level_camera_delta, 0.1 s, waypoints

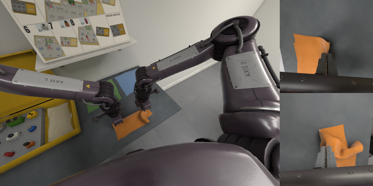R 18 553 298, 0 100 0, 49 0 -87, 2. L -131 553 214, 0 100 0, -49 0 87, 2. Base. Head -15 52. Camera 597, 0 79 61, 100 0 0

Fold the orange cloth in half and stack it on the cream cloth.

R497507506501500500501 L496507506499500500501 B501499500 E505500
